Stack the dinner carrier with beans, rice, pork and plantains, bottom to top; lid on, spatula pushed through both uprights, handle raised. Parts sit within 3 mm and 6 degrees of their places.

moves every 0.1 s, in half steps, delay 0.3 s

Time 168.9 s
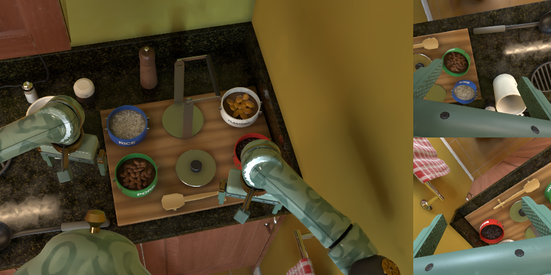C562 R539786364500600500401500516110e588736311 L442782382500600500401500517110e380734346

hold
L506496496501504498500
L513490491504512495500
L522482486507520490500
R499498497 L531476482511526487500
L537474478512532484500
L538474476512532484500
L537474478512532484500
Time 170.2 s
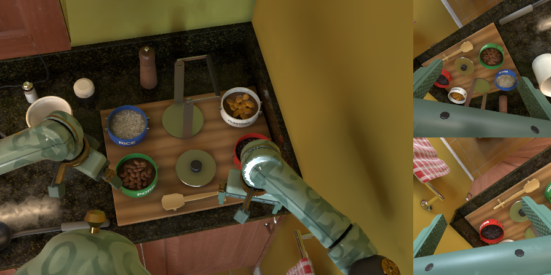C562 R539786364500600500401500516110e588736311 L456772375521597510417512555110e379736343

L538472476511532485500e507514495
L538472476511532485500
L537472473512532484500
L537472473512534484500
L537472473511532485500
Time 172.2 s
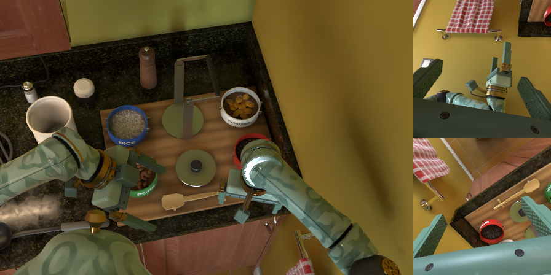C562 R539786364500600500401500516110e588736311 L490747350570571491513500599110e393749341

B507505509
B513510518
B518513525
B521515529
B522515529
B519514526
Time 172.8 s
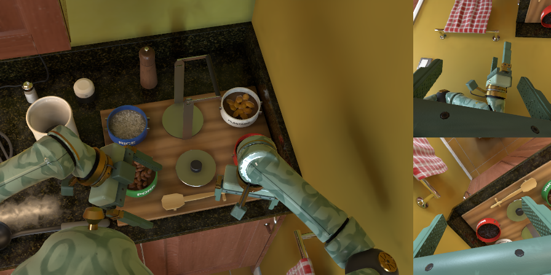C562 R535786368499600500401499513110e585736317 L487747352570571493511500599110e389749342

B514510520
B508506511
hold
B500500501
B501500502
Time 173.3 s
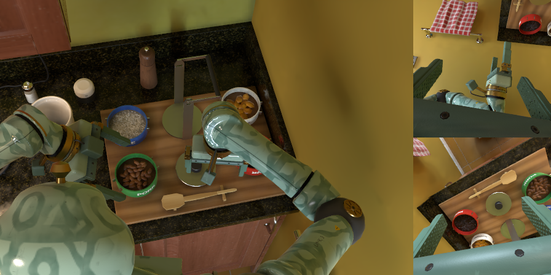C562 R519786385500600499400500504110e575736338 L472747366571570499501500600110e377749344

B503502503
B504503505
B504503506
B505503507
B506504508
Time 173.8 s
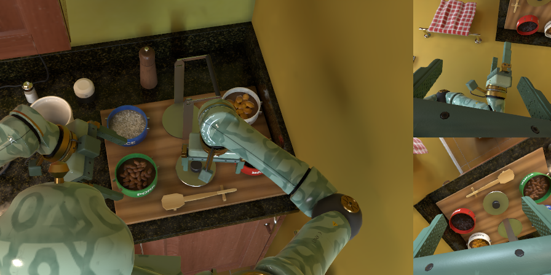C562 R518786386500600500400500503110e573736341 L471747366571571500500500600110e376749344

B506505509
B507505509
B508505510
B508506511
B508506512
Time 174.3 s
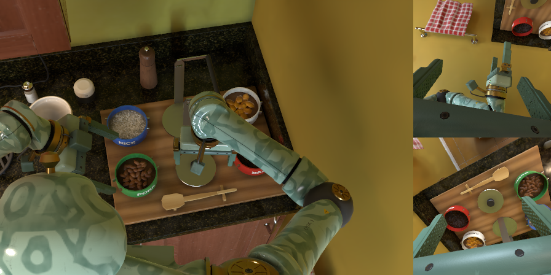C562 R513786390500600500400500500110e570736346 L467747369571571502497500600110e372749344

B508506511
B509506512
B509506512
B509506512
B509506512
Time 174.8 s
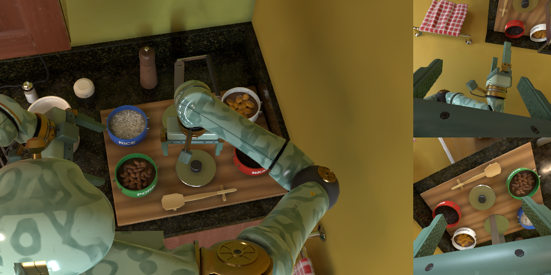C562 R506786397500600500400500496110e564736355 L460747373571571505493500600110e367749345

B509506512
B509506512
B508506512
B508506511
B507506510
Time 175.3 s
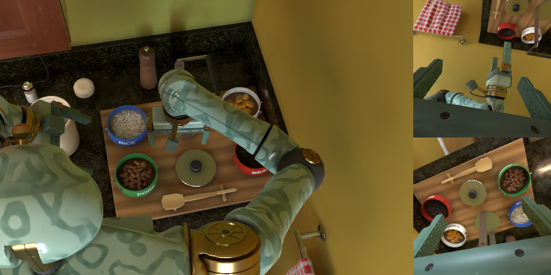C562 R497786403500600500400500491110e558736364 L453747378570571508489500599110e361749345

B507505509
B506504509
B506504508
B505503507
B504503505
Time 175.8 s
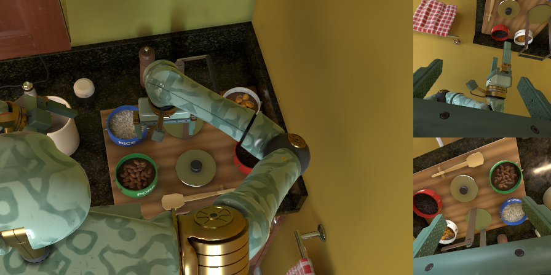C562 R490786408500600500401500488110e552736371 L447747381570571511485500599110e356749345

B503502504
B503502503
B502501503
hold
hold
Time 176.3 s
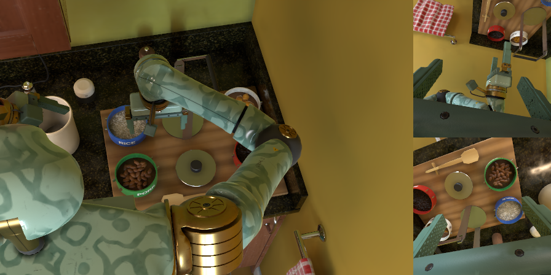C562 R485786412500600500401500485110e548736376 L443747383570571512482500598110e353749345

B501501501
B502501502
B503502503
B503502504
B504503505
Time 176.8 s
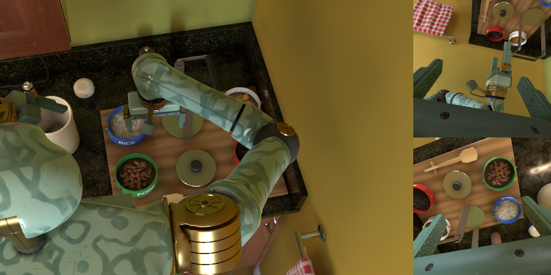C562 R484786412500600500401500485110e547736377 L442747384570571513482500598110e353749345

B504503506
B504503506
B504503506
B504503505
B503502504
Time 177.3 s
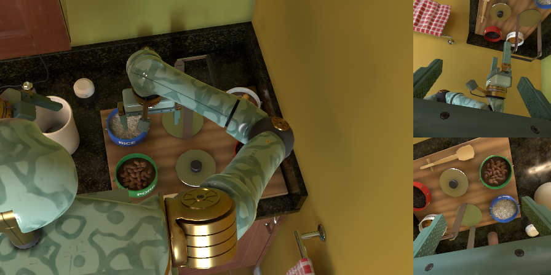C562 R481786414500600500401500483110e545736380 L439747385569571514480500598110e350749345

B503501504
B502501503
hold
hold
hold
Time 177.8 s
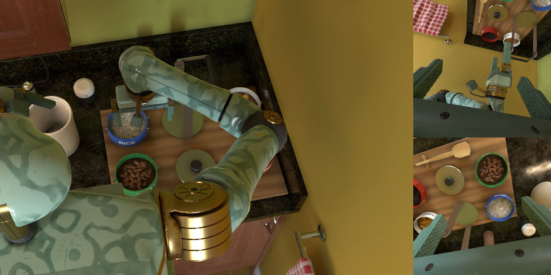C562 R477786416500600500402500481110e542736384 L436747387569571515478500598110e348749345

R514500498500492500460
R531500499500484500460
R551500500500474500460
R564500500500468500462
R572502499500464500500
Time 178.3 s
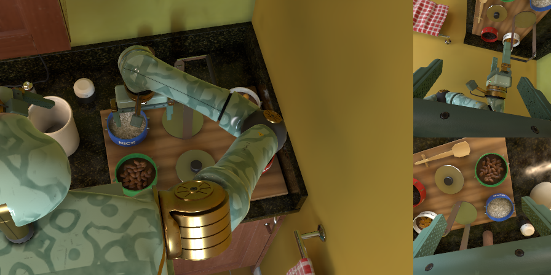C562 R478786417500600500402500479102e542736383 L436747387569571515478500598110e348749345

R572502499500462500500
R572502499500462500500
R572502499500464500500
R571502501500464500500
R571500501501462498500
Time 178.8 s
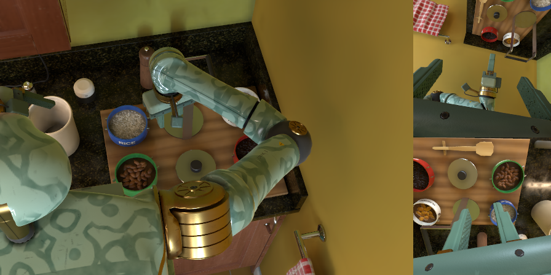C562 R494786416500600500412499452034e554734376 L436747387569571515478500598110e348749345

R572500499501462498500e537484464
R572502499500462500500e535484464
R572502499500464500500
R571500501501464498500
R572500499501462498500
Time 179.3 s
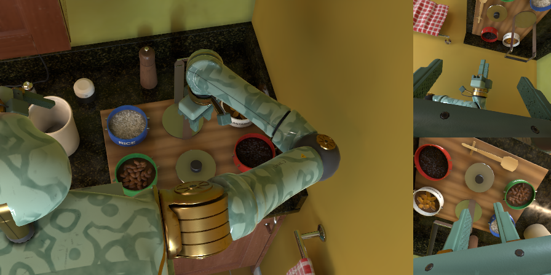C562 R513787417500600500434500425034e566729367 L436747387569571515478500598110e348749345

R572502499500462500500
R572502499500462500500
R571502501500462500500
R571500501500462500500
R569500500500464500500
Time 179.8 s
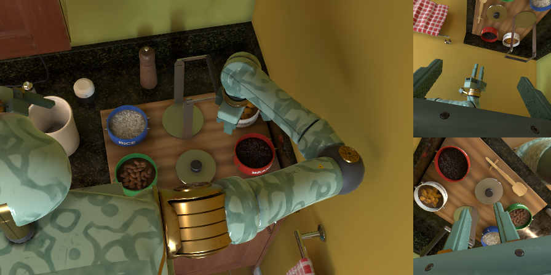C562 R532787416500600500463500407034e574722358 L436747387569571515478500598110e348749345

R556500498501472498500
R538502498501480498500
R521500499500488500500
hold
hold
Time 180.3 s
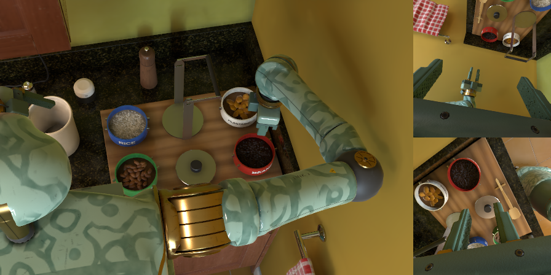C562 R550788416500600500494500400034e579715352 L436747387569571515478500598110e348749345

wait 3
R498498499
hold
R498500499
hold
hold
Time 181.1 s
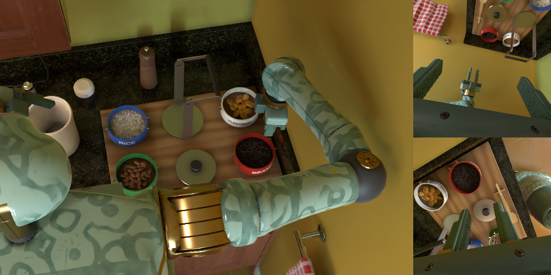C562 R553788416500600500499500400034e579714351 L436747387569571515478500598110e348749345

hold
R500504500 L500504500e490494502
R500512500e500516500 L500512500e480490506
R498524499e500526500 L498524499e474496508
R498532499e500534500 L498532499e477506507
R500540500e500538500 L500540500e480514504
R501548498e499542502 L500548500e482520500
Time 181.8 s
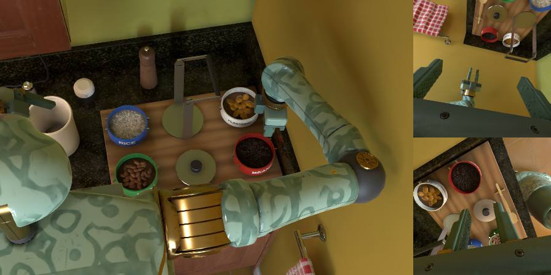C562 R553789416500600500499500400034e579715351 L436748387569571515478500598110e346748345

R501548498e499544502 L500548500e485526499
R500542500e500542500 L500542500e488526503
R500538500e500540500 L500540500e489528504
R500540500e500540500 L500538500e491528505
R500542500e499540502 L501540498e492530503
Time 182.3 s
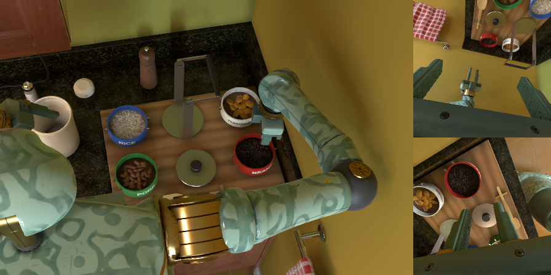C562 R552801416500600500499500400034e579726352 L436760387569571515478500598110e341752346

R500540500e499538502 L499540497e492530503
R499540497e500540500 L498540499e492532503
R499540497e500540500 L500540500e494532504
R500538500e500538500 L500538500e494530504
R500536500e501536503 L500536500e494530504
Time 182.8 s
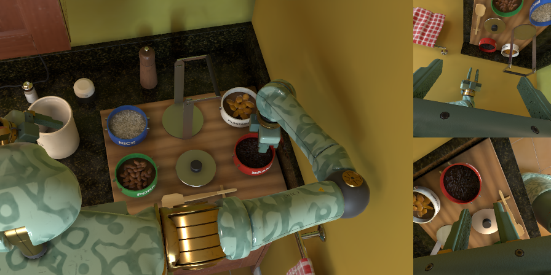C562 R553812416500600500499500400034e579737352 L436771387569571515478500598110e339760347

R501540498e501538503 L501540498e494532504
R500540500e502540501 L501540498e494534504
R500540500e499540502 L500540500e494534504
R498542499e499540502 L498542499e494534504
R499542497e501540503 L498542499e494534504
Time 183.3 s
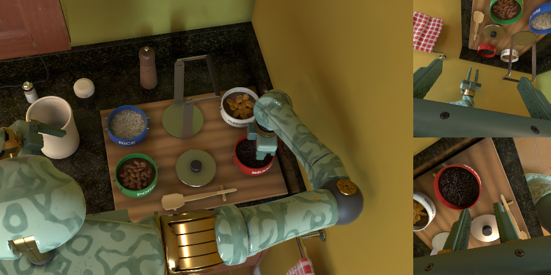C562 R552823416500600500499500400034e579747352 L436782387569571515478501598110e337768348

R500542500e501540503 L500542500e494534504
R500540500e501538503 L500540500e496532505
R500538500e501536503 L500538500e493532505
R501540498e501538503 L500540500e493532505
R501540498e501538503 L501540498e493532505
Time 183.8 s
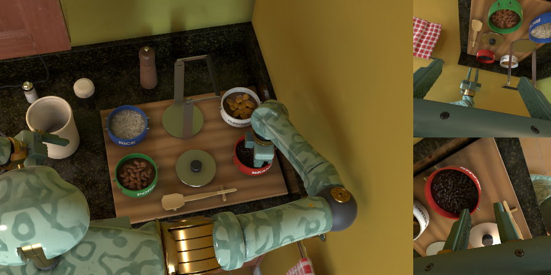C562 R552834416500600500499500400034e579758352 L436793387569571515478501598110e336777349

R500536500e501536503 L501536498e492528507
R500530500e501530503 L501530498e493524510
R498520499e502522501 L500520500e493516510
R499510497 L498510499e493504505
R501502498 L498502499502500501500e495496502
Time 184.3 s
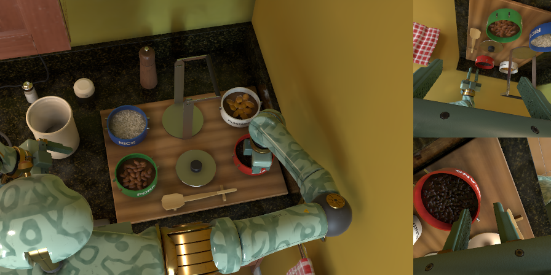C562 R553844416500600500499500400034e580767353 L436804387569571515478501598110e334785351

hold
L501500498
hold
hold
R503506504
